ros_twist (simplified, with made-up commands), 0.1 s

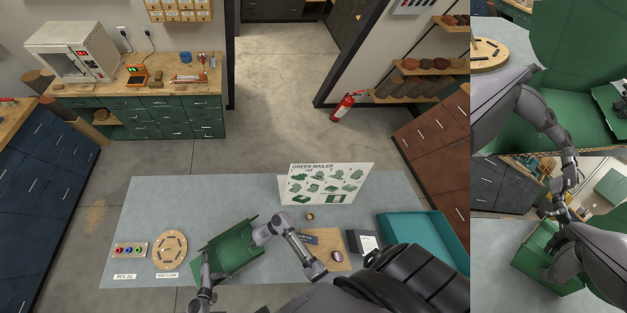R 152 -119 58, -1 24 -97, -7 97 24, 36, tips 15 22 124, 23 72 125, 5 73 125, -11 41 62, -27 38 57. L 162 76 44, 8 -78 -62, -97 -21 13, 96, tips 27 39 106, 29 -130 106, 5 -131 107, -18 -127 107, -44 -119 89. Base. Camera 217 -29 973, 41 -21 -89, -46 -89 0

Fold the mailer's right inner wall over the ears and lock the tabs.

right_twist: {linear: {x: 0.006, y: 0.000, z: -0.014}, angular: {x: -0.21, y: 0.00, z: 0.00}}
right_gripper: {position: 0.020}
right_thumb: {thumb_x: 0.000, thumb_y: 0.000, thumb_z: 0.000}
right_index: {index_x: 0.000, index_y: 0.000, index_z: 0.000}
right_middle: {middle_x: 0.000, middle_y: 0.000, middle_z: 0.000}
right_ring: {ring_x: 0.000, ring_y: 0.000, ring_z: 0.000}
right_little: {little_x: 0.000, little_y: 0.000, little_z: 0.000}
left_twist: {linear: {x: 0.000, y: 0.000, z: 0.000}, angular: {x: 0.00, y: 0.00, z: 0.00}}
left_gripper: {position: 0.096}
left_thumb: {thumb_x: 0.000, thumb_y: 0.000, thumb_z: 0.000}
left_index: {index_x: 0.000, index_y: 0.000, index_z: 0.000}
left_middle: {middle_x: 0.000, middle_y: 0.000, middle_z: 0.000}
left_ring: {ring_x: 0.000, ring_y: 0.000, ring_z: 0.000}
left_little: {little_x: 0.000, little_y: 0.000, little_z: 0.000}
cmd_vel: {linear: {x: 0.000, y: 0.000}, angular: {z: 0.00}}
